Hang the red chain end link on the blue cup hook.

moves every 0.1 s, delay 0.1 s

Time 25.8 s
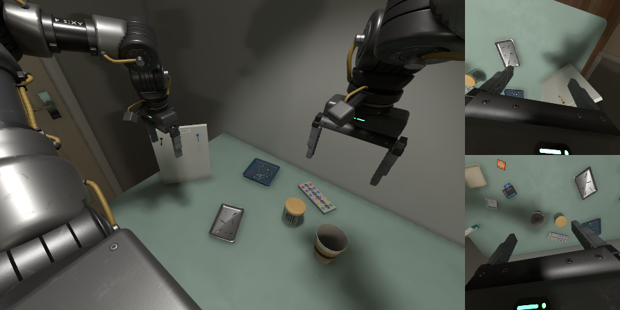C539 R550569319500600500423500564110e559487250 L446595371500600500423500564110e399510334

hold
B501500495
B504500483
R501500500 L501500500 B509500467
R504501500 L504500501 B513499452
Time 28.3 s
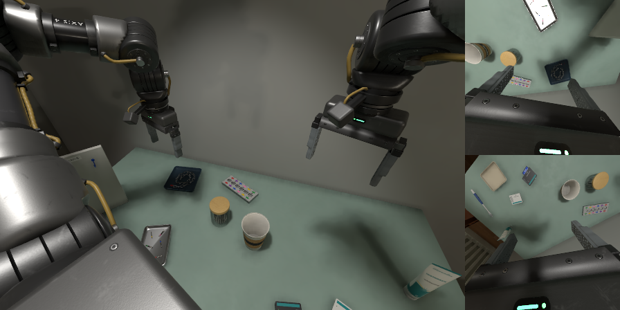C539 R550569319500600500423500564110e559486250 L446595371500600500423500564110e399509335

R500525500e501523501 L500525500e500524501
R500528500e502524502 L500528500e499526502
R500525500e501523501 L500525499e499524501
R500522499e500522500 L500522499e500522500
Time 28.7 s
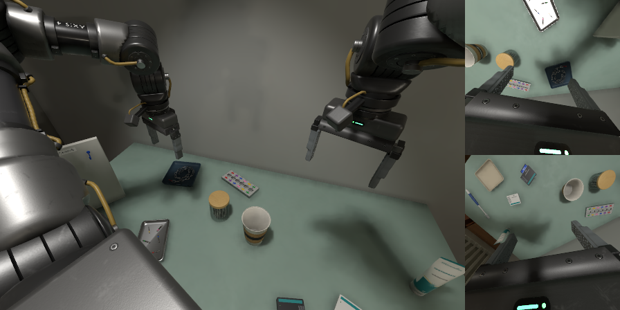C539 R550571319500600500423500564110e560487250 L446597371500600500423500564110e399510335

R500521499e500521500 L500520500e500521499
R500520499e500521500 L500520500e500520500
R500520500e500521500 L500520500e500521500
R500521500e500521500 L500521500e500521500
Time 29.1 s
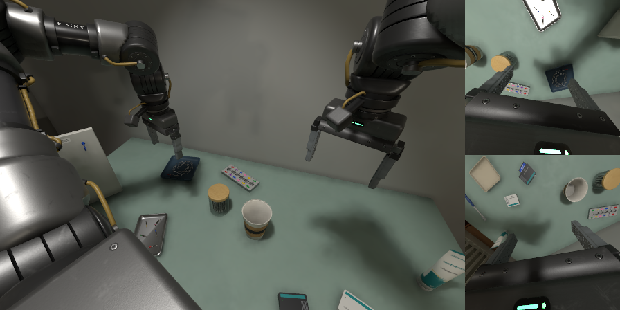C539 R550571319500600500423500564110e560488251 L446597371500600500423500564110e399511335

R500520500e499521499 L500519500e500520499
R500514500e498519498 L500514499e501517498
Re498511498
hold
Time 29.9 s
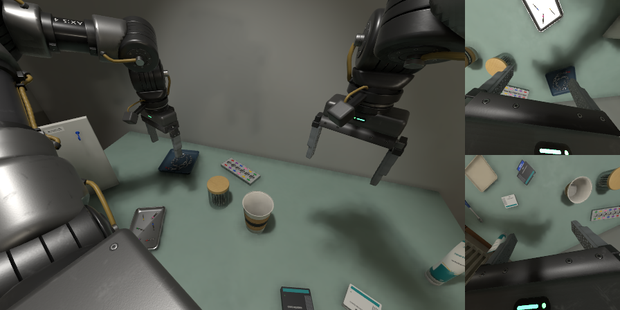C539 R550569319500600500423500564110e559487250 L446595371500600500423500564110e399510334

L498505505500506500483e504496500
L494510512500513500467e508494502
R500500500 L488519524500523500500e509501508
L484528534500532500460
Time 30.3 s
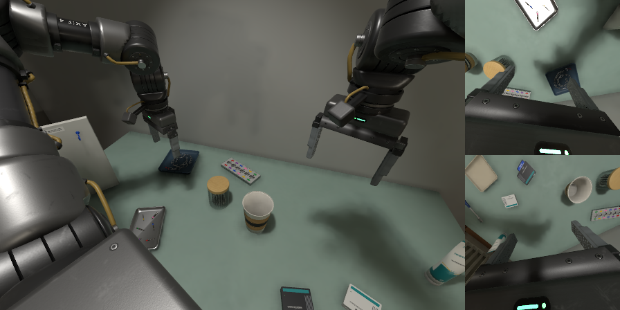C539 R550569319500600500423500564110e559487250 L443600378500600500440500580085e402509336

L481534538500536500468
L481536538501537500466
L483538535501536500500
L484541532501537500478
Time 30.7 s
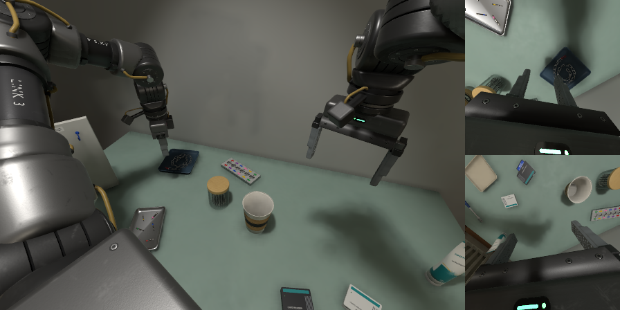C539 R550569319500600500423500564110e559487250 L437614392500600499482501598043e408515344

L486544528501536500500
L488547524501535500487
L492543516501527500500
L495535509501518500500
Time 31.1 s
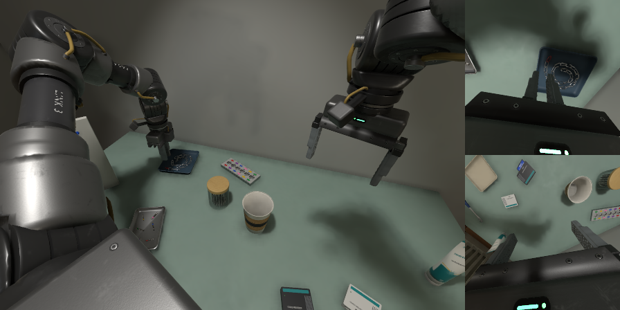C539 R550569319500600500423500564110e559487250 L432632401500600499529501596017e415525352

L498523503501509499500
L500514501
L501507500
hold
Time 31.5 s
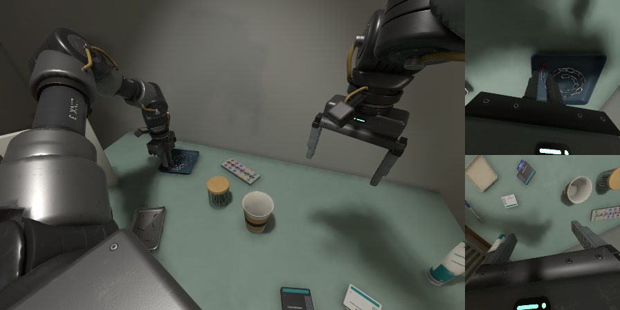C539 R550569319500600500423500564110e559487250 L431639403500600500536500593017e416530354

hold
hold
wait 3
L500501500
L500502500
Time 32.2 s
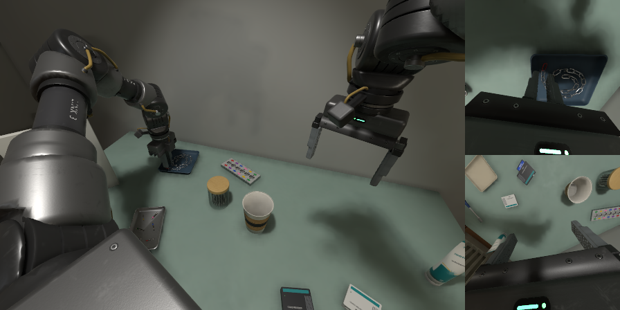C539 R550569319500600500423500564110e559487250 L431639403500600500536500593017e416530354

L500504501500499501500
L500505501
L499505501500499500500
L499505500500499500500
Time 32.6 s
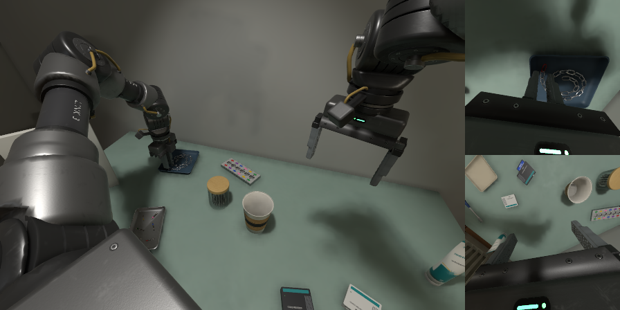C539 R550569319500600500423500564110e559487250 L431641403500600500535500594017e417531355

L500504500500499500500
L500504500
L500505500
L500505500
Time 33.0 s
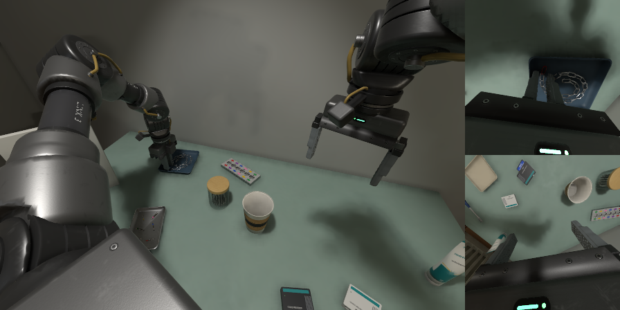C539 R550569319500600500423500564110e559487250 L431643403500600500534500594017e417533355

L500504500
L500503500
L500503499
L501502499
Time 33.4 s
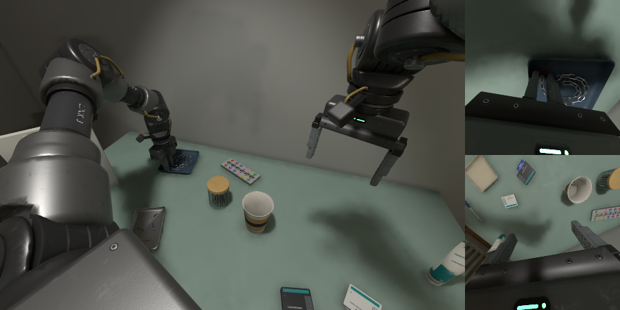C539 R550569319500600500423500564110e559487250 L431645403500600500534500594017e417534356

L501502499
L500502500
L500502500
L500502500
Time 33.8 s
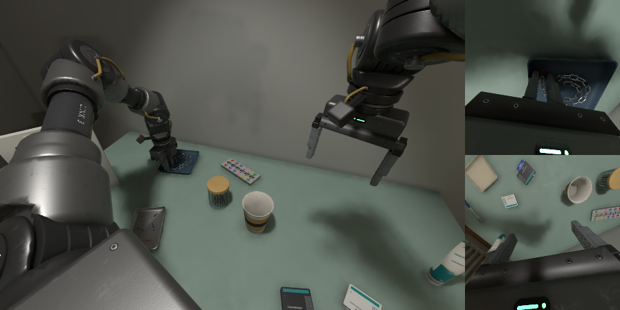C539 R550569319500600500423500564110e559487250 L431646403500600500534500594017e417534356

L500500500
hold
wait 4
L500500500500500500496
hold
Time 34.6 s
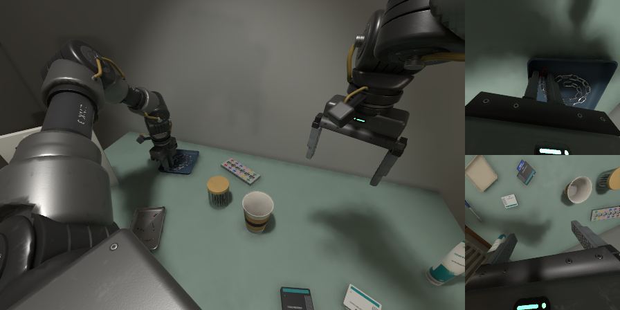C539 R550569319500600500423500564110e559487250 L431646403500600500534500594017e417534356

L500500500500500500496
L500500500500500500497
L500500500500500500497
hold
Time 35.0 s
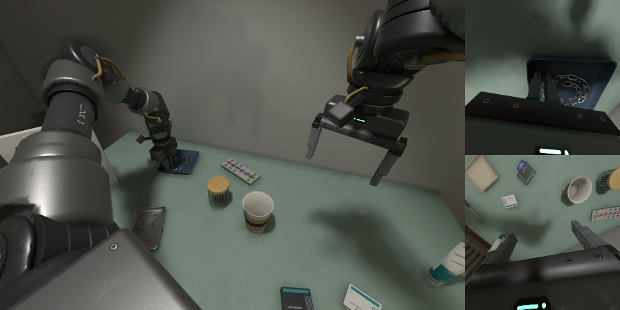C539 R550569319500600500423500564110e559487250 L431646403500600500534500594006e417534356

L500500500500500500497
hold
hold
L500500499500500500505
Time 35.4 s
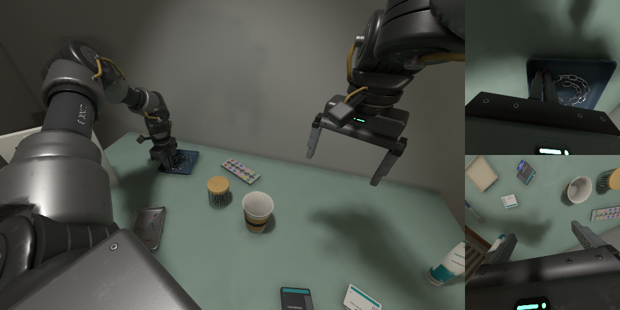C539 R550569319500600500423500564110e559487250 L431646403500600500534500594005e417534356

hold
hold
hold
hold
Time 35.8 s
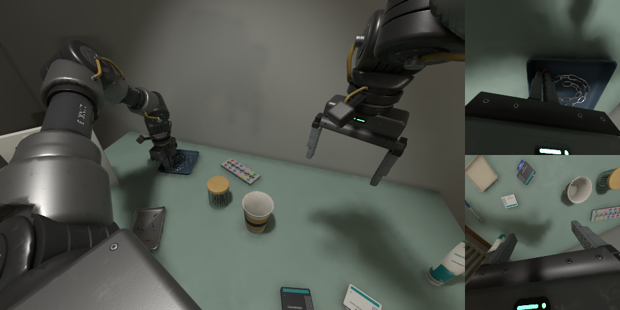C539 R550569319500600500423500564110e559487250 L431646403500600500534500594005e417534356

hold
L500494500
L500486500
L501473500
L501462499500499500500
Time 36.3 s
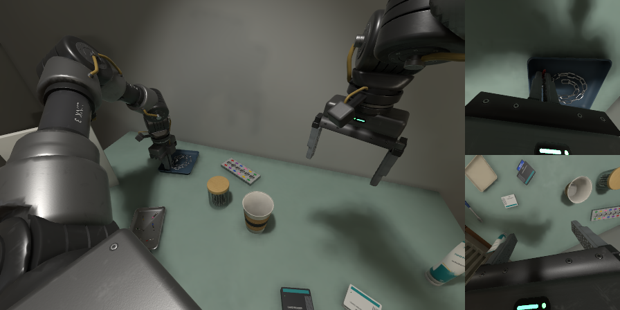C539 R550569319500600500423500564110e559487250 L431638403500600500534500594005e416531354

L501450500502498500500
L500445500505497499500
L499443500509494498500
L497443498512492497500
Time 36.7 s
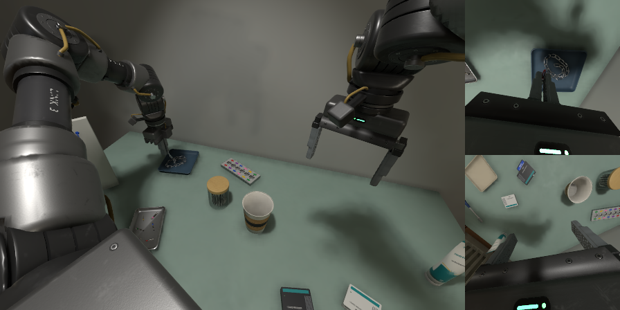C539 R550569319500600500423500564110e559487250 L431619403502600508529492595005e409518346

L493443494513491496500
L489444490514491496500
L483449484514491497500e463481454
L478454478514491498500
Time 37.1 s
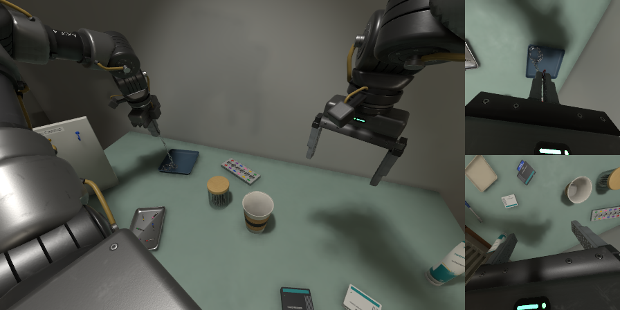C539 R550569319500600500423500564110e559487250 L427596399505596528516472595005e393510329

L473460472514491499500
L469467467514491499500
L465476464514491499500
L462483461514491500500
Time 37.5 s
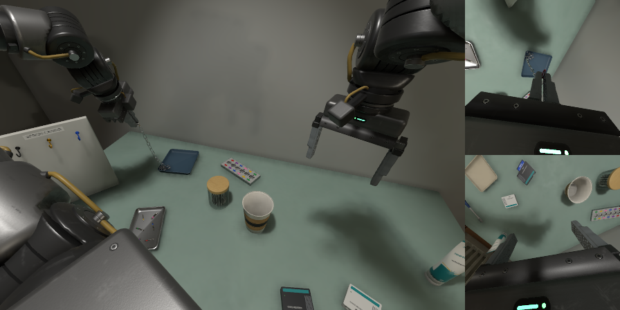C539 R550569319500600500423500564110e559487250 L414582387502588548504452588005e378507305

L461487460514491500500
L462488461514490501500e474512433
L462490465514490501500e475525439
L463492473514491502500e476537449
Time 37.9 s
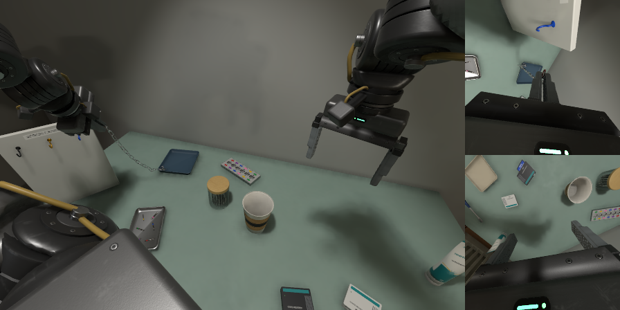C539 R550569319500600500423500564110e559487250 L398577371494576565493435576005e367513278

L469499491511493501500e482536471
L476504508506496501500e489526493
L486506514502498501500
L494504511501499501500
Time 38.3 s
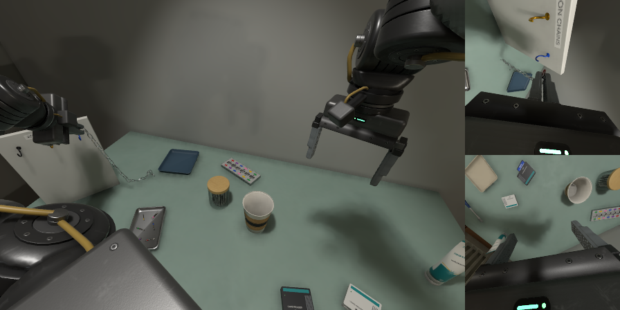C539 R550569319500600500423500564110e560487250 L388578371489569572489428568005e361524271

L498500505
L500499501
hold
L500500500
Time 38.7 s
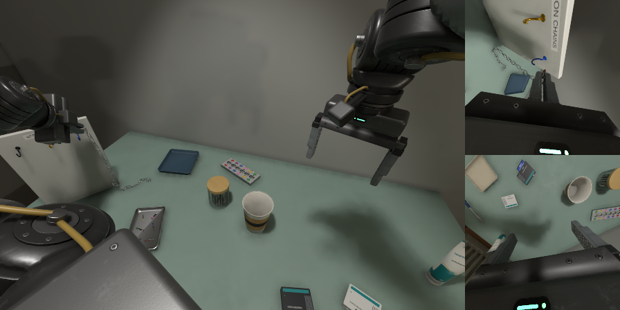C539 R550569319500600500423500564110e559487250 L387578372488568572489427567005e361524273

hold
hold
hold
hold
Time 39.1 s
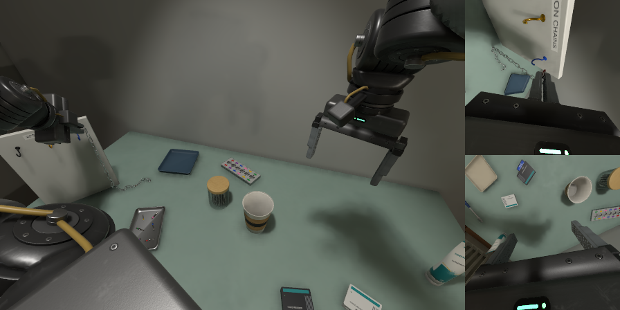C539 R550569319500600500423500564110e559487250 L387578372488568572489427567005e361524272

hold
hold
hold
hold
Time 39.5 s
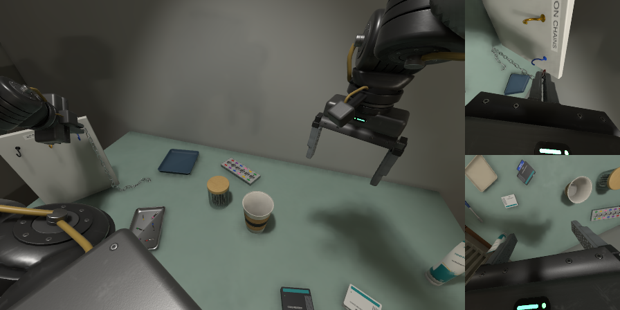C539 R550569319500600500423500564110e559487250 L387578372488568572489427567005e361524272

hold
hold
hold
L500501500
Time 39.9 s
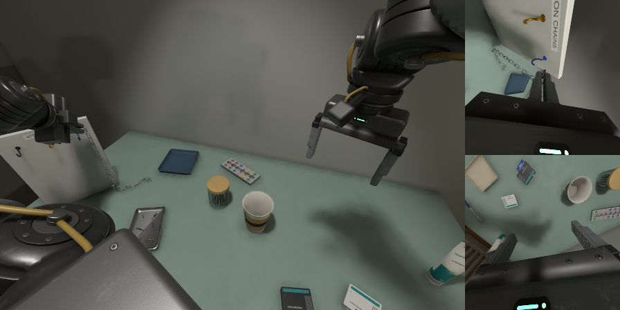C539 R550569319500600500423500564110e559487250 L387578372488568572489427567005e361524272

L500503500
L500504499
L500505499
L500505499
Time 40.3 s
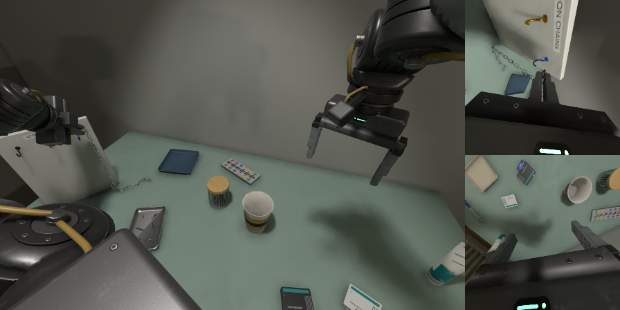C539 R550569319500600500423500564110e559487250 L387580372488568572489427567005e361525272

L500505499
L500505499
L500505500
L499506500
